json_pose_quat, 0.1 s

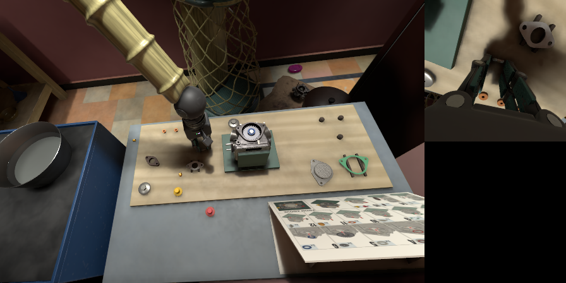R 478 -658 30, -1 0 -100, -58 -82 0, 28. Camera 785 -843 670, -39 29 -87, 74 67 -10
{"arm": {"position": [0.478, -0.658, 0.030], "rotation": [0.001, 0.953, -0.303, -0.004], "gripper": 0.028}}

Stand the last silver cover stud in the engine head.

{"arm": {"position": [0.478, -0.658, 0.032], "rotation": [0.000, 0.953, -0.303, -0.004], "gripper": 0.035}}
